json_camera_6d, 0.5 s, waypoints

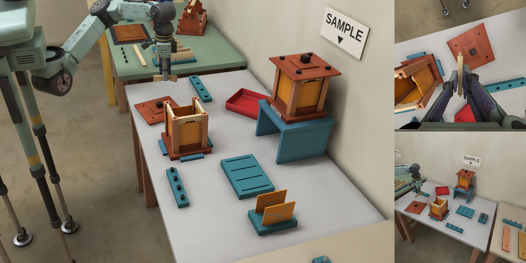R -125 -219 1409, -2 80 60, -5 -60 80, 9. Base. Camera 859, 2 -81 -59
{"arm": {"position": [-0.125, -0.219, 1.409], "rotation": [-0.999, 0.011, -0.053, -0.049, -0.597, 0.801], "gripper": 0.009}, "base": [0.000, 0.000, 0.000]}

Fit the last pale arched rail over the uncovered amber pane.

{"arm": {"position": [-0.067, -0.156, 1.315], "rotation": [-0.963, 0.148, -0.226, -0.270, -0.575, 0.772], "gripper": 0.000}, "base": [0.000, 0.000, 0.000]}
